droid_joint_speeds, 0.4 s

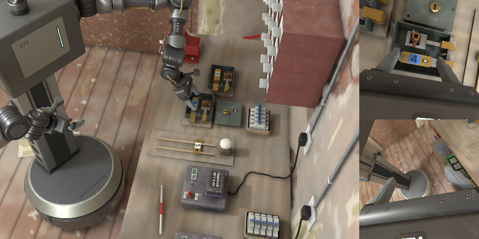R joints 75 45 -61 131 -65 26 -101, 354 -97 283, -30 69 -66, 94 32 -10, 110. L joints 90 51 -122 111 -59 -44 0, 524 429 59, 46 30 -84, 54 -84 0, 83. Torso joints 784. Base. Camera 1264 -528 1431, -41 47 -78, 74 67 1

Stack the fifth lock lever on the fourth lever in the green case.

[0.01, -0.01, 0.00, 0.01, 0.00, 0.00, 0.02, 0.00, 0.03, -0.53, 0.09, -0.39, -0.21, 0.23, 0.26, 0.18, -0.002, 0.000, 0.000, 0.000]
